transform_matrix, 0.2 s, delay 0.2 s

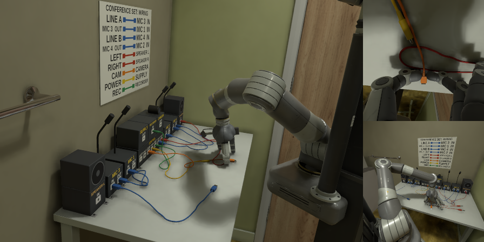R 407 108 8, -13 -18 -98, 71 -70 3, 8, tips 0 -15 158, 30 122 159, 0 16 159, -30 103 173. Camera -430 1059 574, 74 -60 -30, -61 -79 7
matrix: 0.692 0.711 -0.127 0.407 0.690 -0.702 -0.177 0.108 -0.215 0.034 -0.976 0.008; gripper: 0.008; thumb: 0.000 -0.015 0.158; index: 0.030 0.122 0.159; middle: 0.000 0.016 0.159; ring: -0.030 0.103 0.173

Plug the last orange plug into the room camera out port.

matrix: 0.601 0.797 -0.053 0.407 0.767 -0.595 -0.241 0.108 -0.223 0.104 -0.969 0.032; gripper: 0.000; thumb: 0.000 -0.010 0.155; index: 0.030 0.107 0.170; middle: 0.000 0.009 0.157; ring: -0.030 0.108 0.170
